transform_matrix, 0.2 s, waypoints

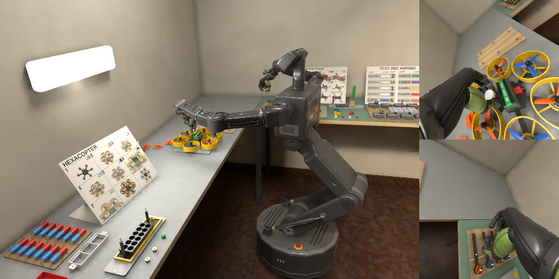R 399 -393 1009, 1 0 -100, 94 -34 1, 11, tips 17 29 106, 18 65 108, 6 44 74, -10 40 66, -21 39 59. L 591 239 917, 1 -3 -100, -36 93 -3, 18, tips 15 -29 124, 24 -60 125, 5 -64 125, -10 -43 56, -22 -41 51. Base. Camera -508 1590 1590, 54 -75 -39, -83 -56 -8
right matrix: 0.341 0.940 0.010 0.399 0.940 -0.341 0.003 -0.393 0.007 0.008 -1.000 1.009; gripper: 0.011; thumb: 0.017 0.029 0.106; index: 0.018 0.065 0.108; middle: 0.006 0.044 0.074; ring: -0.010 0.040 0.066; little: -0.021 0.039 0.059
left matrix: -0.934 -0.357 0.006 0.591 -0.357 0.934 -0.029 0.239 0.004 -0.030 -1.000 0.917; gripper: 0.018; thumb: 0.015 -0.029 0.124; index: 0.024 -0.060 0.125; middle: 0.005 -0.064 0.125; ring: -0.010 -0.043 0.056; little: -0.022 -0.041 0.051
base: 0.000 0.000 0.000

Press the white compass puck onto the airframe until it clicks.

right matrix: 0.341 0.940 0.012 0.399 0.940 -0.341 0.003 -0.393 0.007 0.010 -1.000 1.009; gripper: 0.010; index: 0.017 0.065 0.108; middle: 0.006 0.044 0.073
left matrix: -0.934 -0.357 0.007 0.591 -0.357 0.934 -0.029 0.240 0.004 -0.030 -1.000 0.917; gripper: 0.004; thumb: 0.017 -0.059 0.112; index: 0.022 -0.048 0.120; middle: 0.005 -0.046 0.117; little: -0.021 -0.041 0.051
